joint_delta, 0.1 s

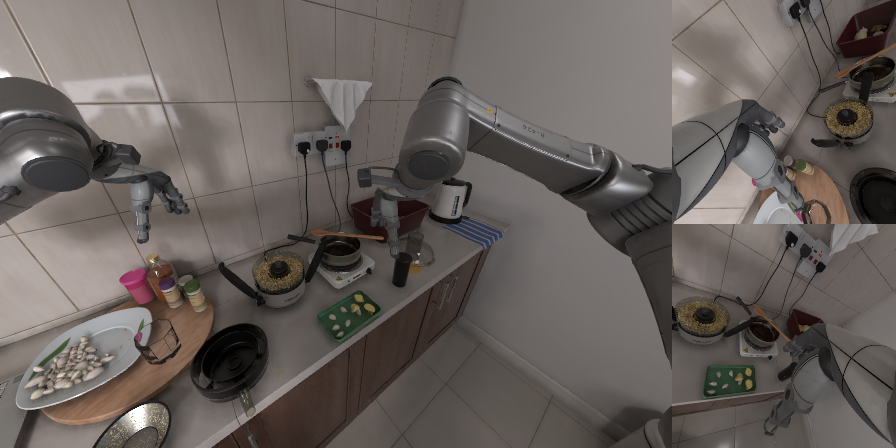R joints 87 60 -48 114 -106 99 -112, 547 -128 362, 0 0 -100, 100 0 0, 104, tips 9 -10 133, 25 112 135, 7 113 135, -11 113 131. L joints 57 74 -20 125 75 -99 55, 585 337 388, 0 0 -100, -100 0 0, 104, tips 9 10 133, 25 -112 135, 7 -113 135, -11 -113 131. Torso joints 796. Base. Head -3 29. Camera 146 -3 620, 87 -5 -49, -5 -100 0

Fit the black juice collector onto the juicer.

R496506502501501496496500 L508496495501499495504500 B503480524
